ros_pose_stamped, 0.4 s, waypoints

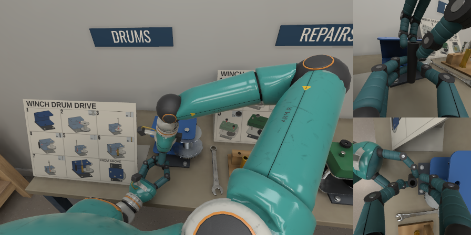R 408 -144 122, 17 19 -97, 97 -19 14, 31, tips 0 -25 145, 12 23 147, -12 24 147. L 411 -142 78, 79 -61 4, -61 -79 0, 12, tips 0 15 145, 12 -14 147, -12 -15 146. Base. Camera -11 -182 648, 75 -4 -66, -10 -99 -6
right_pose: {position: {x: 0.4076, y: -0.1442, z: 0.1219}, orientation: {x: -0.760, y: -0.637, z: -0.127, w: 0.016}}
right_gripper: {position: 0.0313}
right_thumb: {thumb_x: 0.0000, thumb_y: -0.0250, thumb_z: 0.1454}
right_index: {index_x: 0.0115, index_y: 0.0232, index_z: 0.1465}
right_middle: {middle_x: -0.0115, middle_y: 0.0237, middle_z: 0.1467}
left_pose: {position: {x: 0.4105, y: -0.1422, z: 0.0780}, orientation: {x: 0.657, y: -0.223, z: 0.682, w: 0.231}}
left_gripper: {position: 0.0122}
left_thumb: {thumb_x: 0.0000, thumb_y: 0.0150, thumb_z: 0.1448}
left_index: {index_x: 0.0115, index_y: -0.0140, index_z: 0.1469}
left_middle: {middle_x: -0.0115, middle_y: -0.0148, middle_z: 0.1462}
base: {forward: 0.0000, left: 0.0000, turn_left: 0.000}

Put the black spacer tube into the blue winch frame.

right_pose: {position: {x: 0.4084, y: -0.1653, z: 0.1582}, orientation: {x: -0.764, y: -0.634, z: -0.118, w: 0.016}}
right_gripper: {position: 0.0319}
right_thumb: {thumb_x: 0.0000, thumb_y: -0.0246, thumb_z: 0.1453}
right_index: {index_x: 0.0115, index_y: 0.0234, index_z: 0.1465}
right_middle: {middle_x: -0.0115, middle_y: 0.0235, middle_z: 0.1466}
left_pose: {position: {x: 0.4106, y: -0.1421, z: 0.0780}, orientation: {x: 0.657, y: -0.223, z: 0.682, w: 0.231}}
left_gripper: {position: 0.0000}
left_thumb: {thumb_x: 0.0000, thumb_y: -0.0028, thumb_z: 0.1359}
left_index: {index_x: 0.0115, index_y: 0.0011, index_z: 0.1402}
left_middle: {middle_x: -0.0115, middle_y: -0.0008, middle_z: 0.1411}
base: {forward: -0.0001, left: 0.0000, turn_left: 0.000}
